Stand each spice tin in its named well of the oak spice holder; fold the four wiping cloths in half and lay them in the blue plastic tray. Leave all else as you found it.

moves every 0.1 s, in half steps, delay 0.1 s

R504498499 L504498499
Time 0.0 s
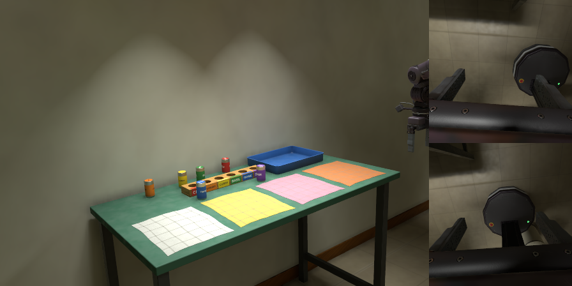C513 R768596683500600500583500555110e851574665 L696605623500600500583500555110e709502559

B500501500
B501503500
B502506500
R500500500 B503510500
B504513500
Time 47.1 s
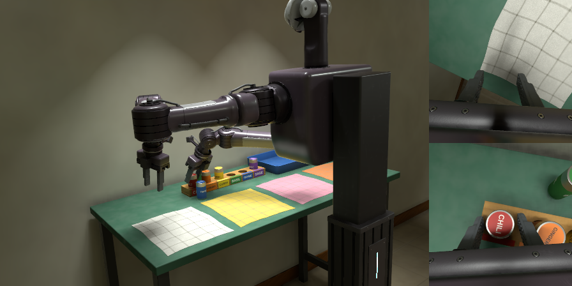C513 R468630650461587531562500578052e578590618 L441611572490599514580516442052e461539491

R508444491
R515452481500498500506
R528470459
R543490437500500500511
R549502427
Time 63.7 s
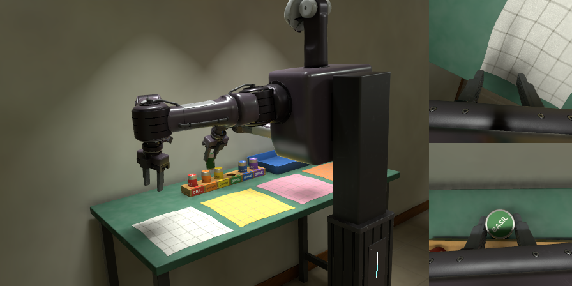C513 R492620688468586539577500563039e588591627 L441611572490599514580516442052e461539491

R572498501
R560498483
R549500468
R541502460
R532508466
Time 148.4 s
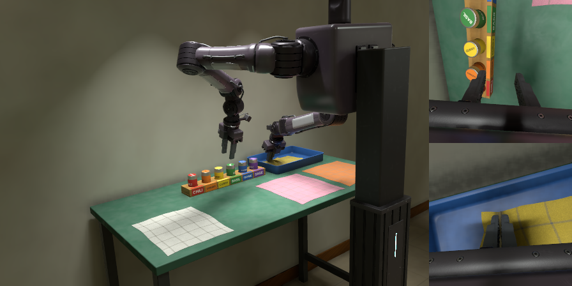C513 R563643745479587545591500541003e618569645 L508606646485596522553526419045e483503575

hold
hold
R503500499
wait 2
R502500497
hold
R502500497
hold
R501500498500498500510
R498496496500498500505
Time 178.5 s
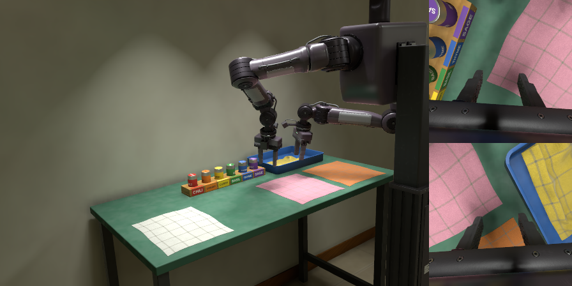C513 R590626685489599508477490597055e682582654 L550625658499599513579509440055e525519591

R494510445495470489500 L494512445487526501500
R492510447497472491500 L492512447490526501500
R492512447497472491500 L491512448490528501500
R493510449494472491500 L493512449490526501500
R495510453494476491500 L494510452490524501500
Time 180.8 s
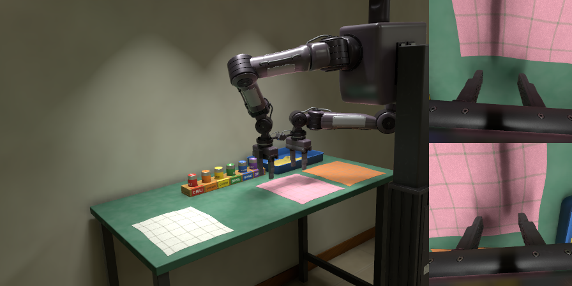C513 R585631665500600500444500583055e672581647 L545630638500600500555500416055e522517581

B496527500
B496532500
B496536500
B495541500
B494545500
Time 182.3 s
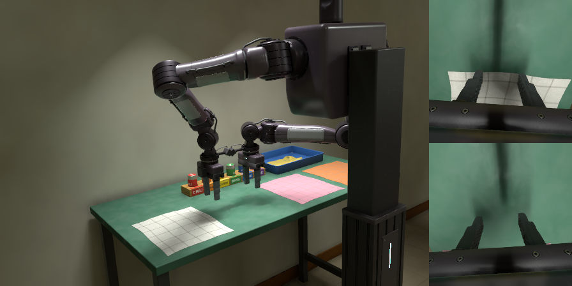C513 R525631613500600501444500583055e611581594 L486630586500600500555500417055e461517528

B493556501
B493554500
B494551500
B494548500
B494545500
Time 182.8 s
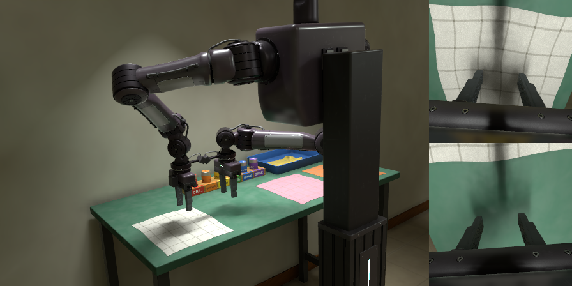C513 R502631593500600501444500583055e589581574 L463630566500600500555500417055e439517508

B495541500
B496536500
B496532500
B496527500
B497522500
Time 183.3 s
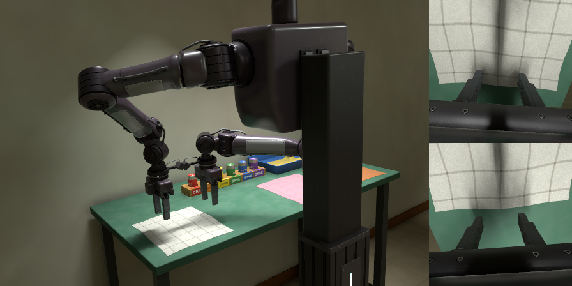C513 R486631579500600501444500583055e574581561 L447630552500600500555500417055e424517496

B498516500
B499511500
B499505500
hold
hold
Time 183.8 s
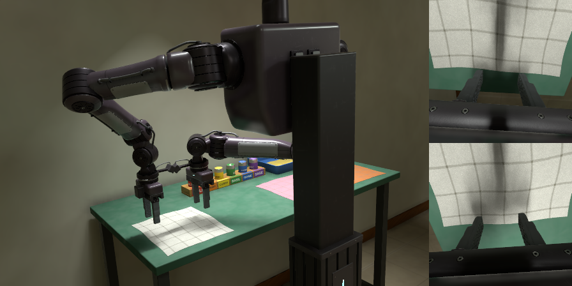C513 R481631575500600500444500583055e570581558 L442630548500600500555500417055e420517492

hold
hold
hold
hold
hold
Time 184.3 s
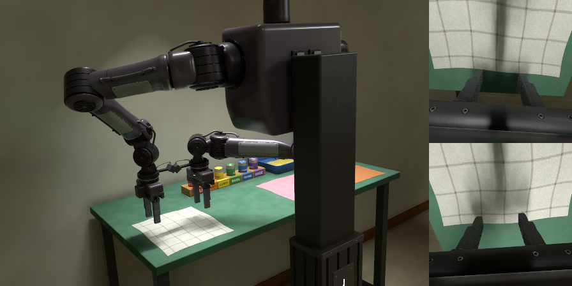C513 R481631575500600501444500583055e570581558 L442630548500600500555500417055e420517492

hold
hold
R503506502 L503506502
R504516505 L505516503
R506530509500498500500 L506530506500498500500
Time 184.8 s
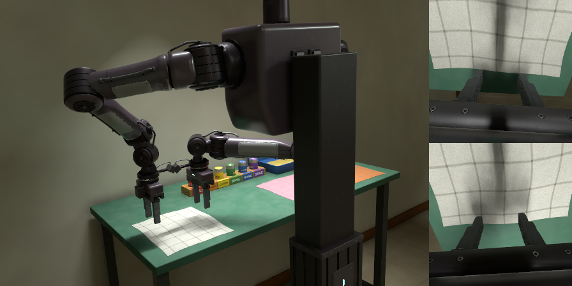C513 R482632575500600500444500583055e570581558 L442631548500600500555500417055e420518493

R508540513 L508542510
R509542511 L509544511502498501500
R509538508 L507540507502498501500
R505528503 L505530503
R503520499 L502520501
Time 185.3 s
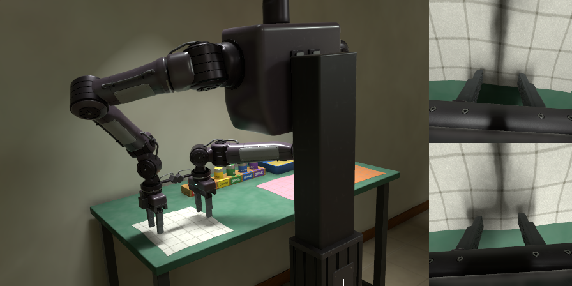C513 R483642578501600500443500582055e571581560 L444642551500600500557500418055e422524499

R503512499499498502500 L501512498
R503506499 L503506499
R503502499
hold
hold
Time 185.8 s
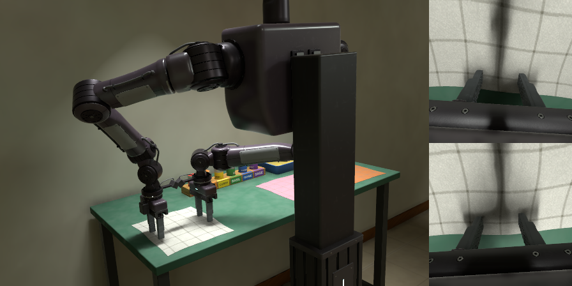C513 R483645578500600500443500582055e571581560 L444645551500600500557500418055e422525500

hold
R503500499 L503500499
R503502499 L503502499
R503502499
R503502499 L501500498
L501502498
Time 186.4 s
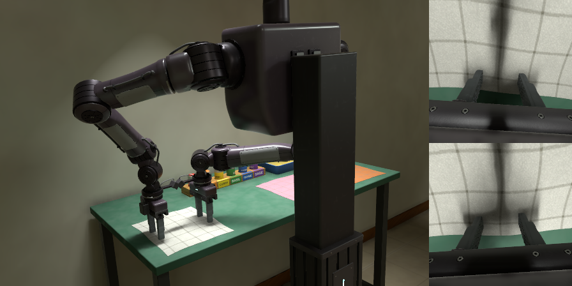C513 R483646578500600500443500582055e571581561 L443646551500600501557500418055e422525500

R503502499
L503500499
R503502499 L503502499
R503504499 L503502499
R503504499500500500495 L503502499500500500496
L503504499
hold
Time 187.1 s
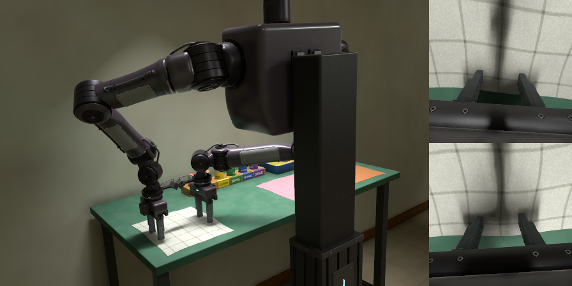C513 R483646578500600500443500582055e571581561 L444646551500600500557500418053e422525500

hold
L503502499
R503506499
R503506499500500500495 L502502501500500500495
R503504499
R503504499500500500495 L502504501500498500495
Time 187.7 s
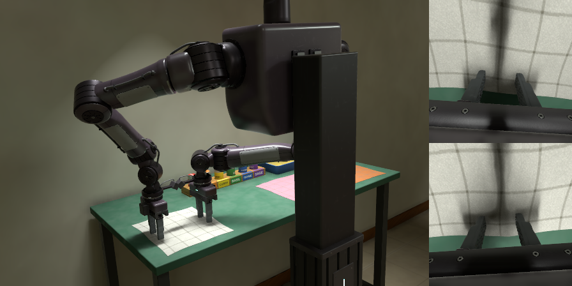C513 R483646578500600500443500582046e571581561 L444646551500600500557500418046e422526500

hold
R503504499500500500495 L503502499500500500495
hold
R503504499500500500495 L502502497500500500495
hold
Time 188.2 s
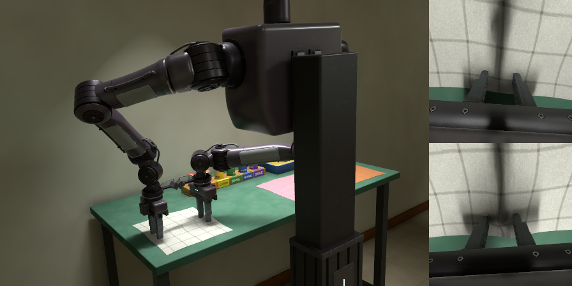C513 R483646578500600500443500582033e571581561 L443646551500600500557500418033e422526500

R503504499500500500497 L504504498500500500497
hold
R503504499500500500497 L501502498500500500497
hold
R503506499499500502495 L503504499500500500495
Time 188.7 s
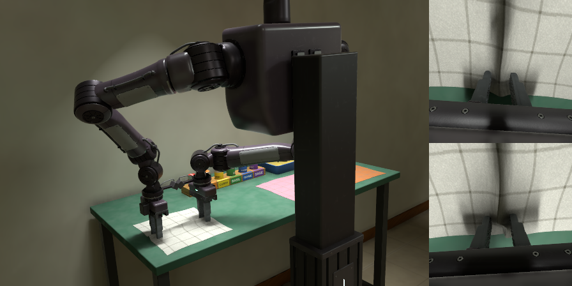C513 R483646578500600500443500582028e571581561 L444646551500600500557500418028e422526500

hold
R504504501500500500495 L501502498500500500495
hold
R503504499500500500497 L501504498
hold
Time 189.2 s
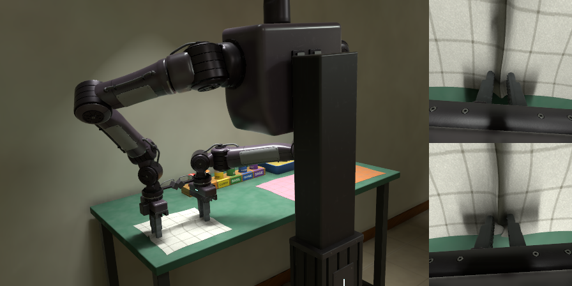C513 R483646578500600500443500582017e571581561 L444646551500600500557500418019e422526500

R503506499500500500497 L501504498500500500495
hold
R504504501500500500495 L501504498500500500495
hold
R504506501500500500497 L501504498500500500497
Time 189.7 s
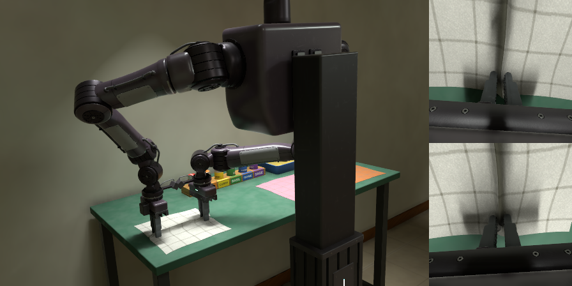C513 R483646578500600500443500582010e571581561 L444646551500600500557500418010e422526500

hold
L502502497500500500495
hold
R504504501 L501504498
hold
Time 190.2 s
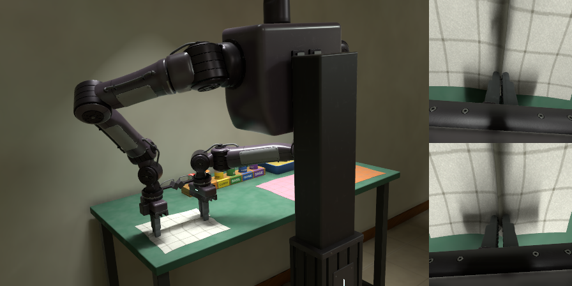C513 R483646578500600500443500582006e571581561 L444646551500600500557500418002e422526500

hold
R504506501
hold
hold
hold
hold
R504504501
hold
hold
R504506501
hold
L502502497
hold
L501504498
R504504501
hold
hold
R504506501
hold
hold
hold
hold
R504504501
hold
hold
R504506501
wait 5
R504504501
hold
hold
R504506501
L502502497
hold
L501504498
R504504501
hold
hold
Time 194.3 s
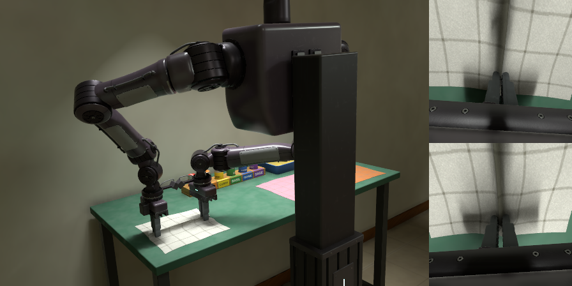C513 R483646578500600500443500582006e571581561 L444646551500600500557500418002e422526500

R504506501
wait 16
R503500499
hold
R502500501500500500495
hold
R503500499
hold
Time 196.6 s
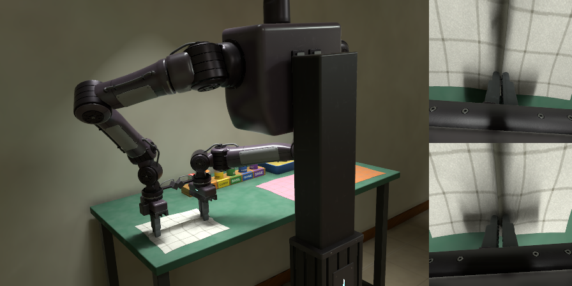C513 R483646578500600500443500582002e571581561 L444646551500600500557500418002e422526500

hold
hold
R503500499500500500511
hold
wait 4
R503500499500500500493
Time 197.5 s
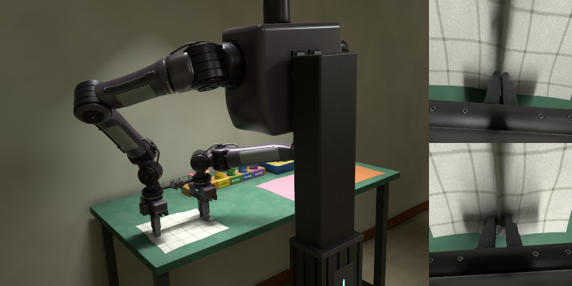C513 R483646578500600500442500582013e571581561 L444646551500600500557500418002e422526500

R503500499500500500493
R503500499500500500493
R503500499500500500494
hold
hold
R502500501
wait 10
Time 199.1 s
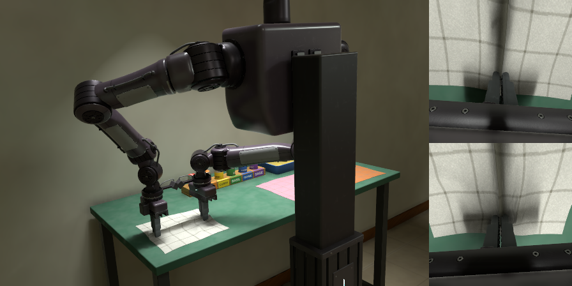C513 R483646578500600500442500582003e571581561 L444646551500600500557500418002e422526500

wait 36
R503500499500502500500
R503502499
hold
R503504499
hold
R503502499500500500512
hold
hold
hold
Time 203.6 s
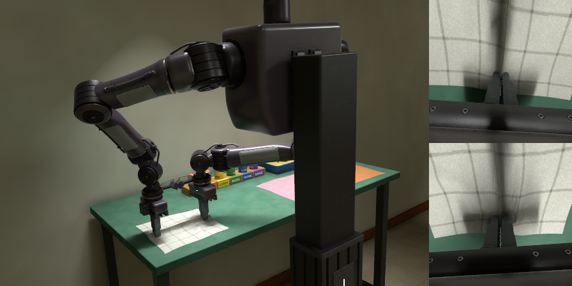C513 R483646578500600500443500582009e571581561 L444646551500600500557500418002e422526500

hold
R503502499
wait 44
R503502499500500500507
hold
hold
hold
hold
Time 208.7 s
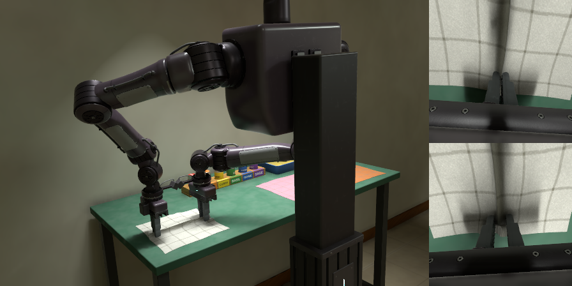C513 R483646578500600500443500582021e571581561 L444646551500600500557500418002e422526500

R503500499
R503500499502500501508
hold
R503502499500500500508
hold
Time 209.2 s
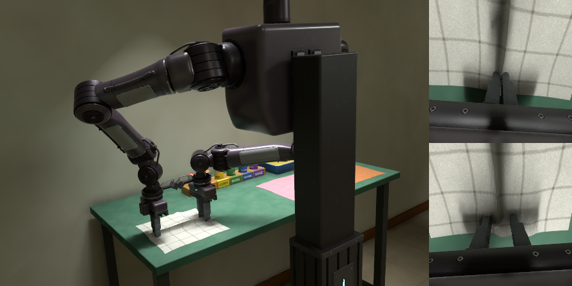C513 R483646578500600501443500582037e571581561 L444646551500600500557500418002e422526500

R504504498500498500508
hold
R504502498500500500506
hold
R504504498
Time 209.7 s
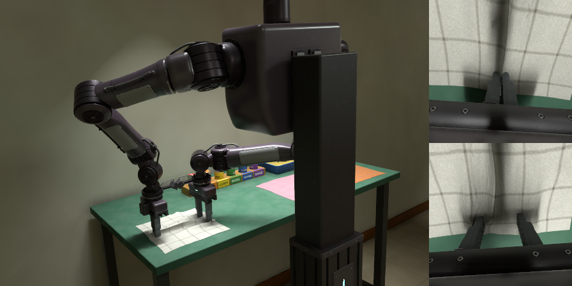C513 R483646578500600500443500582050e571581561 L444646551500600500557500418002e422526500

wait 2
R503496499
R503492499
R502480501
R502472501500500500505
R503472495
R508478488500500500515
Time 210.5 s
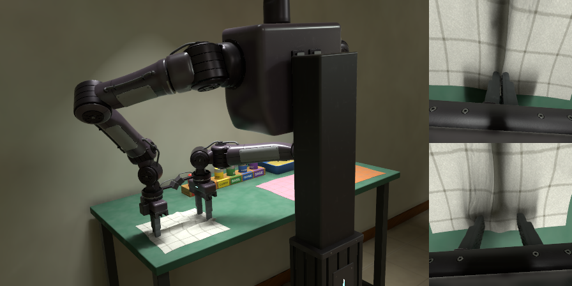C513 R483642578500600500443500582050e571581560 L444646551500600500557500418002e422526500

R516488480
R520496475500500500510
R515506481
R509516490
R505522496
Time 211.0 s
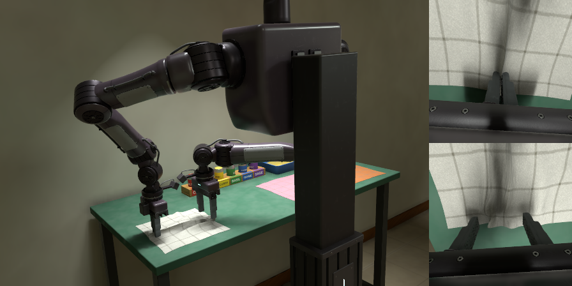C513 R486640573500600500443500582069e575582558 L444646551500600500557500418002e422526500

R503522499
R502516501
R500510500
hold
hold
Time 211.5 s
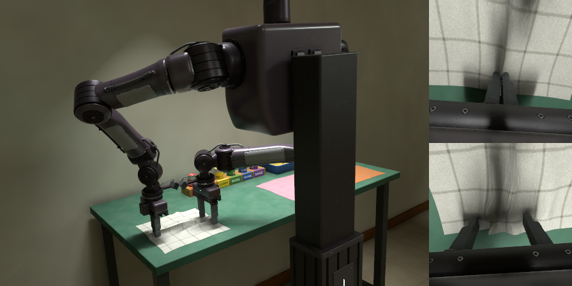C513 R486645573500600500443500582069e575582559 L444646551500600500557500418002e422526500

R503498499
hold
R503500499
hold
R503502499
R502502501
R502502501
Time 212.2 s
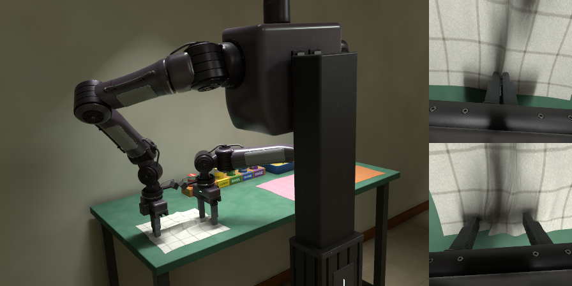C513 R486646573500600500443500582069e575582559 L444646551500600500557500418002e422526500

hold
R501502498
hold
R501502498499500502506
hold
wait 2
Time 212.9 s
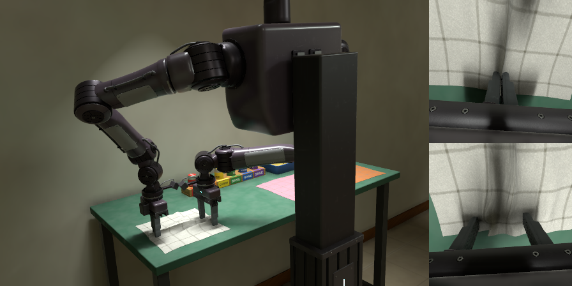C513 R486646573500600500443500582075e575582559 L444646551500600500557500418002e422526500

R503500499
R503498499
R503496499500500500508
R503498499
R503502499500500500507
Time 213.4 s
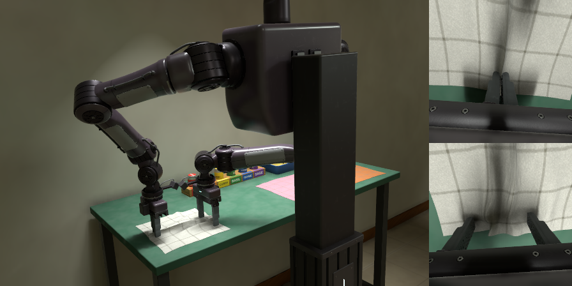C513 R486646573500600500443500582083e575582559 L444646551500600500557500418002e422526500

hold
R502500501500500500506
R502502501
R500502500502500501508
hold
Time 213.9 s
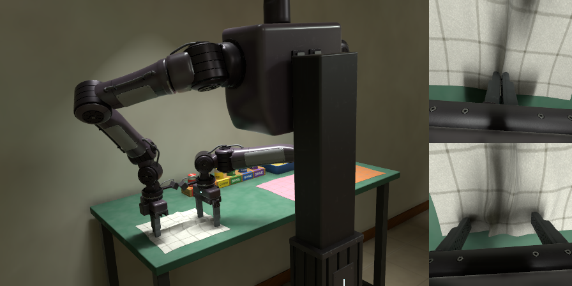C513 R486646573500600500443500582103e575582559 L444646551500600500557500418002e422526500

R503502499500500500507
hold
R504504498
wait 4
R503494499
R504488498500500500490
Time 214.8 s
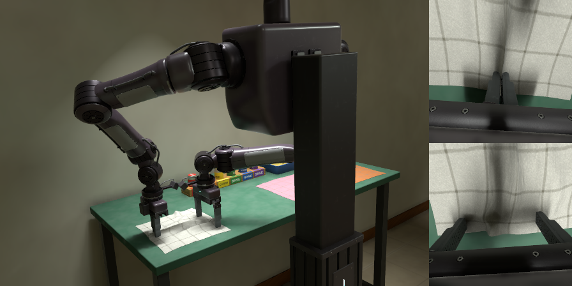C513 R486646573500600500443500582110e575582559 L444646551500600500557500418002e422526500

R503490499500500500469
hold
hold
hold
hold
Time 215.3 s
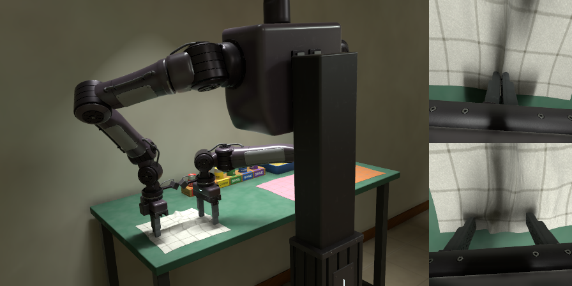C513 R486644573500600500443500582079e575582559 L444646551500600500557500418002e422526500

R501500498
R501504498
R501506498
R502508501
R502508501
hold
